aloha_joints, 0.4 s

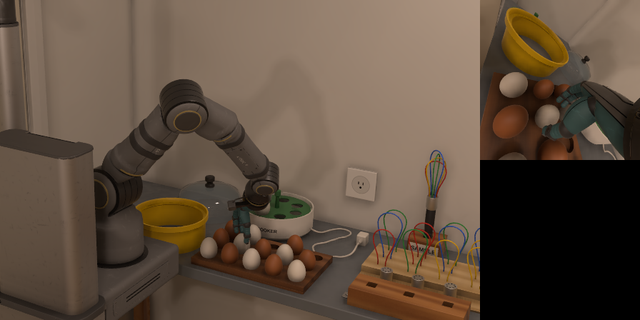R joints 93 35 51 120 17 39 -106, 362 -166 905, 0 0 -100, 69 72 0, 49, tips 13 8 105, 18 70 105, 3 70 106. Torso joints 577. Base. Camera -1159 -934 1701, 84 43 -33, 47 -88 3
[1.615, 0.613, 0.892, 2.099, 0.294, 0.687, -1.856, 0.61, 0.013, 0.008, 0.105, 0.018, 0.070, 0.105, 0.003, 0.070, 0.106, 0.577, 0.000, 0.000, 0.000]

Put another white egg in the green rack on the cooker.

[1.565, 0.687, 0.837, 2.091, 0.257, 0.621, -1.866, 0.43, 0.013, 0.015, 0.105, 0.018, 0.062, 0.105, 0.003, 0.061, 0.106, 0.577, 0.000, 0.000, 0.000]
